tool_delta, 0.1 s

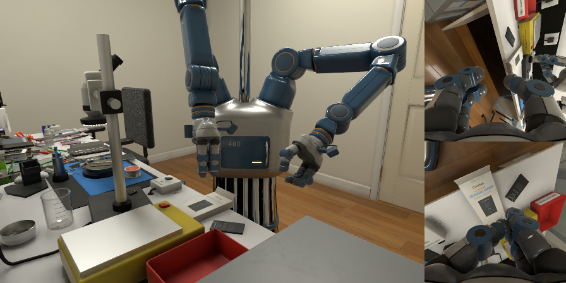R -21 229 649, 3 95 -33, 27 -32 -91, 0, tips 0 9 107, 13 25 125, -15 24 124. L 203 269 694, -71 58 -41, -57 -81 -16, 26, tips 0 24 115, 15 -25 116, -15 -25 116. Camera 1096, -1 25 97, 100 2 0

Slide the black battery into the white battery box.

R513522525496496517500t500500500i500499500m500500500 L503487515487506493503t500503501i500499501m500499501
